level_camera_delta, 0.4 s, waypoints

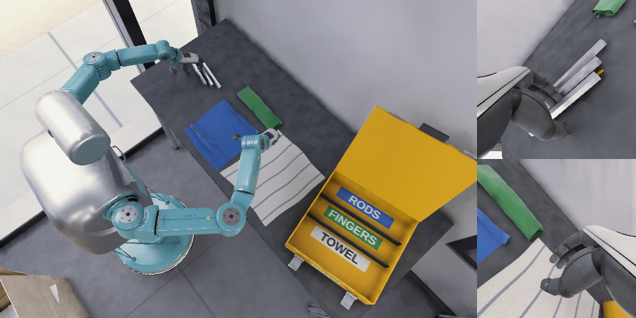R 67 1236 580, 0 100 0, 68 -1 74, 30, tips 15 24 125, 21 69 125, 4 69 125. L -275 1311 1023, 1 100 0, -88 1 -47, 41, tips 15 -19 125, 21 -75 125, 4 -75 125. Base. Camera 1339, -4 92 39, 100 4 0

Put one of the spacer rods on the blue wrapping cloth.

R500500500500500500501t500500500i500500500m500500500 L485513492499499501499t500500499i500501500m501501501 B500500500
